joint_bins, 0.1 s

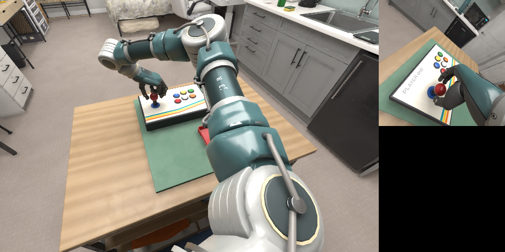R joints 109 51 -127 69 85 -102 139, 540 -470 117, 0 1 -100, -58 -81 -1, 41, tips 15 19 124, 24 74 126, 6 75 125, -10 42 59, -22 41 54. Torso joints 670. Head -56 47. Camera 98 -71 556, 37 -56 -74, -83 -55 0

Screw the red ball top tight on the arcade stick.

130 141 133 147 107 140 103 108 128 128 128 128 128 128 128 128 128 128 128 128 128 128 128 129 128 128
